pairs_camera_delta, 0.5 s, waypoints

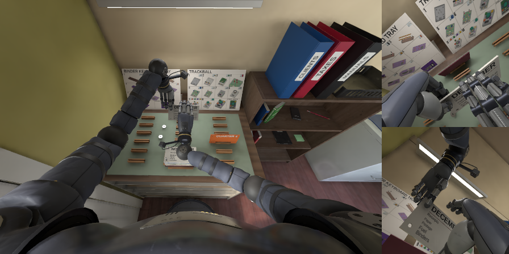R -44 -74 687, -1 -47 88, 1 -88 -47, 96, tips 15 -17 120, 21 110 122, 4 111 123, -13 110 119, -28 105 102. L -105 -107 682, 3 88 47, -2 47 -88, 0, tips 15 -38 124, 21 -53 126, 3 -51 125, -12 -47 122, -28 -49 110. Base. Head 0 54. Camera 716, 0 -58 -81

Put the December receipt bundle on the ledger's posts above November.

R: position x=+2 y=-8 z=+13 rotation rx=-2.3 ry=-5.6 rz=-0.8 grip=-7 thumb thumb_x=+0 thumb_y=+5 thumb_z=+3 index index_x=+0 index_y=-14 index_z=+4 middle middle_x=+0 middle_y=-16 middle_z=+3 ring ring_x=+0 ring_y=-16 ring_z=+2 little little_x=+0 little_y=-10 little_z=+5 | L: position x=+0 y=+0 z=+0 thumb thumb_x=+0 thumb_y=-12 thumb_z=-4 index index_x=-1 index_y=+8 index_z=-3 middle middle_x=+1 middle_y=+4 middle_z=-2 little little_x=+0 little_y=-1 little_z=+0 | base forward=+0 left=+0 turn_left=+0.0
